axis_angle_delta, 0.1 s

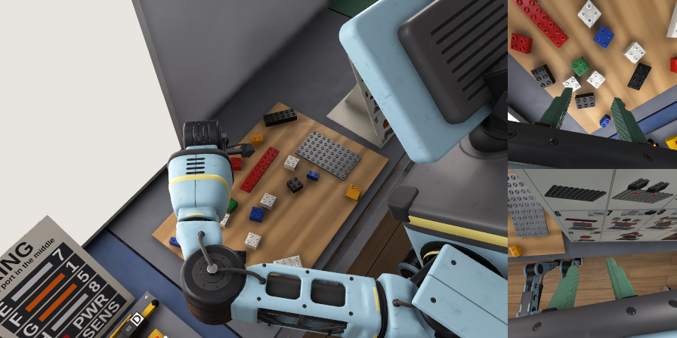R 364 -299 936, 0 0 -100, 15 -99 0, 41. L 578 204 863, -1 0 -100, -65 76 1, 58. Base. Camera 154 535 1741, 37 -41 -83, -79 -61 -6

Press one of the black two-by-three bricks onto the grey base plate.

right position: 0.0 0.0 0.0; rotation: -0.18 -0.19 0.96 0.2
left position: 2.1 1.7 -3.3; rotation: 0.04 -0.04 1.00 9.0
base: 0.0 0.0 0.0
